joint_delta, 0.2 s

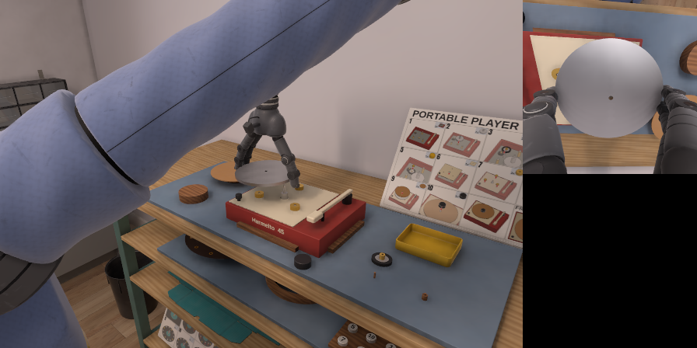R joints 123 27 -115 108 -71 25 81, 720 -74 134, 0 3 -100, 2 100 3, 152, tips 0 -94 175, 15 94 176, -15 94 176. Torso joints 567. Base. Camera 29 -657 506, 69 61 -39, 65 -76 -3

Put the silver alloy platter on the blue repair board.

R492461525499504502546499t500522508i500479507m500482506 B500500500
